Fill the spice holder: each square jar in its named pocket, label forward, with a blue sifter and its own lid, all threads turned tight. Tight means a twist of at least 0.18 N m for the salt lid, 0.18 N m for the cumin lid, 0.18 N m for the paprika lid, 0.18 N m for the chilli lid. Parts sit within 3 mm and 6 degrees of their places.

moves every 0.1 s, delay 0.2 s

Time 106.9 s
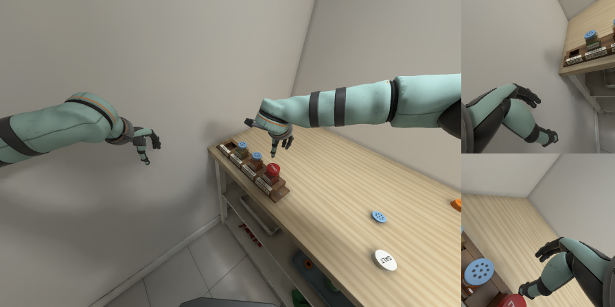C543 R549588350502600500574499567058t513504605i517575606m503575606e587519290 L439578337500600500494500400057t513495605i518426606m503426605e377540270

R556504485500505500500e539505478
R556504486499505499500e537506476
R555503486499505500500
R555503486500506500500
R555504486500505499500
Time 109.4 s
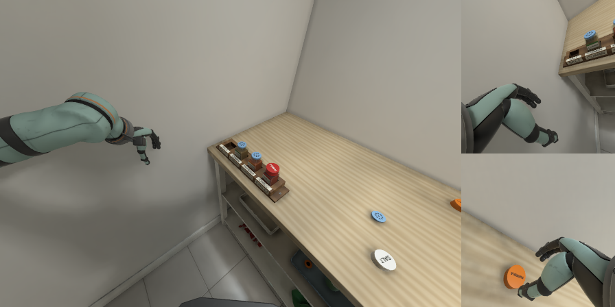C543 R695604315500600499596500528059t513504605i517575606m503575606e630537251 L439578337500600500494500400057t513495605i518426606m503426605e377540270

hold
hold
hold
hold
hold
hold
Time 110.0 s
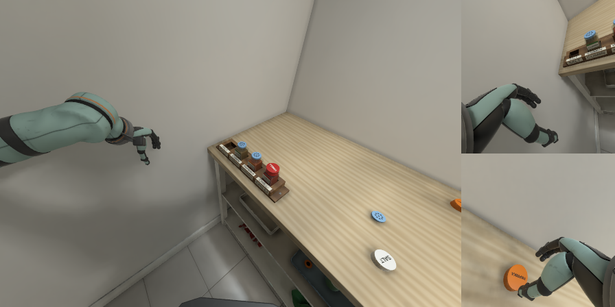C543 R695607315501600500596500528059t513504605i517575606m503575606e630539252 L439578337500600500494500400057t513495605i518426606m503426605e377540270

R497498499
R496498499
hold
hold
R497505500
R496513501
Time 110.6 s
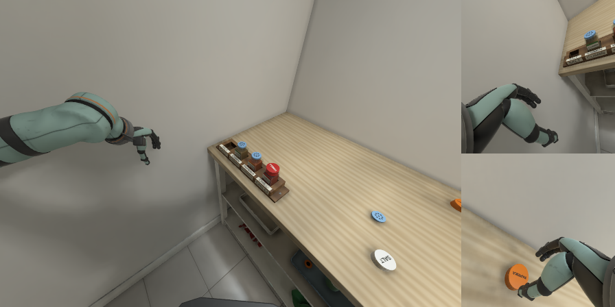C543 R695607315501600500596499528059t513504605i517575606m503575606e630538252 L439578337500600500494500400057t513495605i518426606m503426605e377540270

R497518501
R497520500t500501500i500498500m500497500
R498516499t500503500i500496500m500495500
R499510498
R499504499t500503500i500496500m500495500
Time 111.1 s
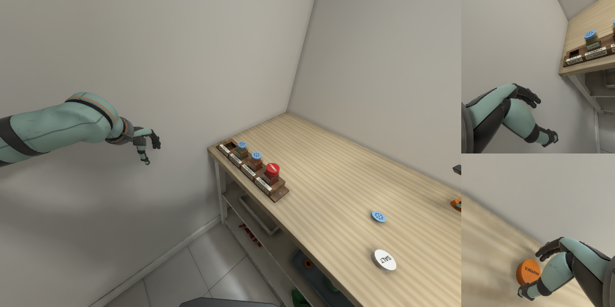C543 R694617316501600500596500528056t513504605i517573606m503573606e629543254 L439578337500600500494500400057t513495605i518426606m503426605e377540270

Rt500503500i500496500m500494500
Rt500503500i500496500m500494500
Rt500503500i500496500m500494500
Rt500503500i500495500m500494500
Rt500504500i500495500m500494500
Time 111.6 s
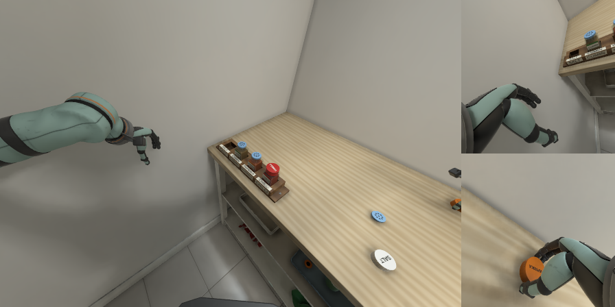C543 R694618316501600500596500528045t513508605i517567606m503565606e629544255 L439578337500600500494500400057t513495605i518426606m503426605e377540270

Rt500499500i500495500m500499500
Ri500494500m500500499
Rt500500499i500499500m500497499
Rt500510499i500496499m500495498
R498496499t501519498i500492498m501493498 L501499498
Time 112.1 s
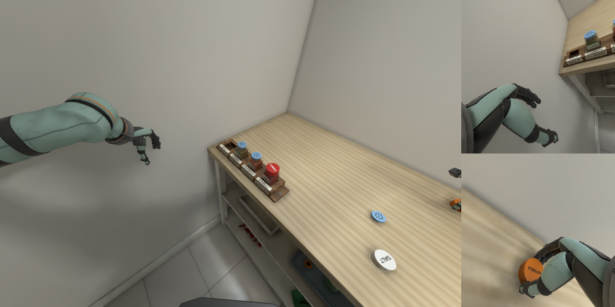C543 R694618316501600500596500528043t513507605i517562606m503562605e629544255 L439578337500600500494500400057t513495605i518426606m503426605e377540270

R498485499t501520497i500490497m501493498 L509499498
R494473500500498500500t501519498i500490498 L518499498
R476472504500492500500t501516498i500491498m500492498 L521498497
R457476508500487500500t501517498i500490498 L519498497
R446482510500483501500t501519497i499489498m500491498 L511498498
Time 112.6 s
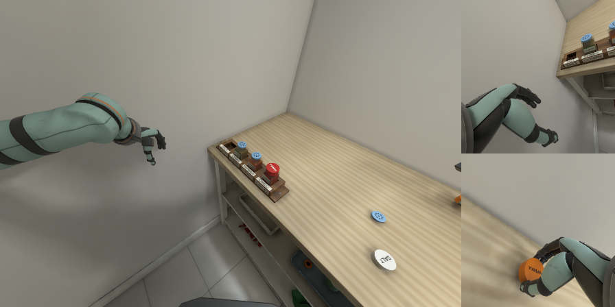C543 R689610317501600500594499533039t513510604i518561605m504561605e630537250 L446578337500600500494500400057t513495605i518426606m503426605e380541275

R441488511500481501500t501521497i499488498
R440490512500480501500t501522496i499487497m500490497 L499499499
R440490513500480501500
R441490513499481501500
R441491512499481501500
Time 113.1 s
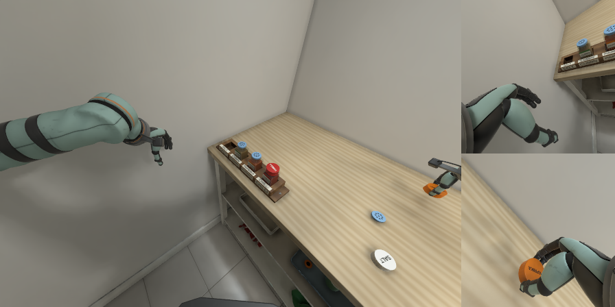C543 R658603324501600501577499564038t513510604i517560605m503560605e632530240 L449578336500600500494500400057t513495605i518426606m503426605e382542278

R440491512500480501500
R440490512500480501500e497495508
R440490512500480501500e495493513
R440491512500480501500
R440490513499480501500
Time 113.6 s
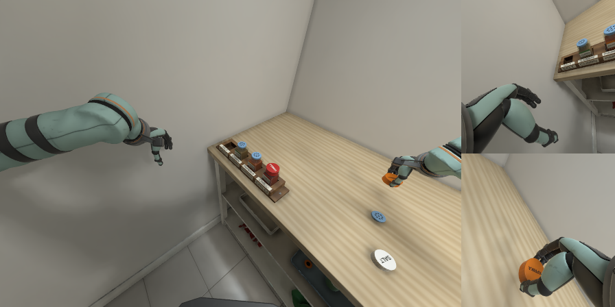C543 R626598331501600500548499587038t513510604i517560605m503560605e630527242 L449578336500600500494500400057t513495605i518426606m503426605e382542278

R441490513499480501500
R441491512500480501500
R441491511500481501500
R441490511500481500500
R441490512500480500500
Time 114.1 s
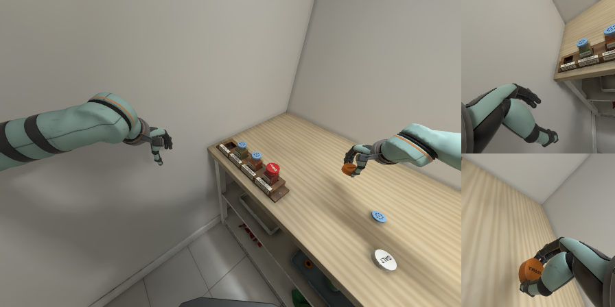C543 R593594338501600500513500599038t513510604i517560605m503560605e626525254 L449578336500600500494500400057t513495605i518426606m503426605e382542277

R441490512500480501500e480494532
R442491512500481501500
R444490512500481501500
R447491511500482501500
R458493508501486501500
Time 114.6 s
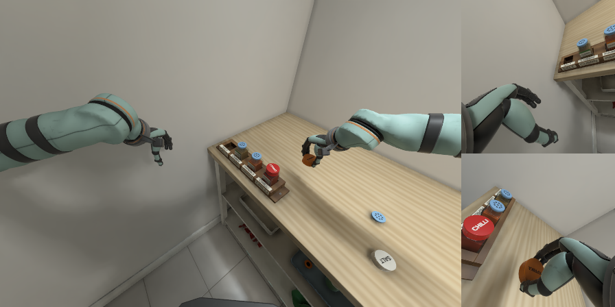C543 R561589345501600499475501597038t513510604i517560605m503560605e615523271 L449578336500600500494500400057t513495605i518426606m503426605e382542277

R471494505501491501500
R486496502500495500500t500519497i500490497m501492497
Rt500516498i500492498m501493498
R501498499501500501500
hold
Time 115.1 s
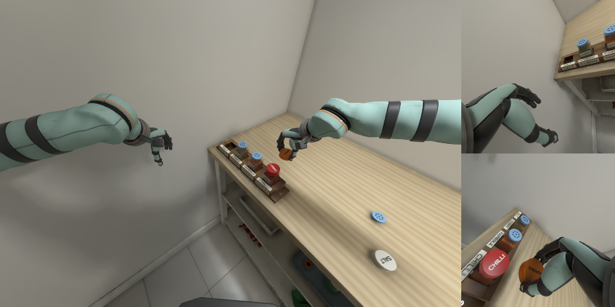C543 R547587348501600500460501592039t513509604i518561605m503560605e609523278 L449578336500600500494500400057t513495605i518426606m503426605e382542277

R500499498
hold
hold
hold
hold
R502499499
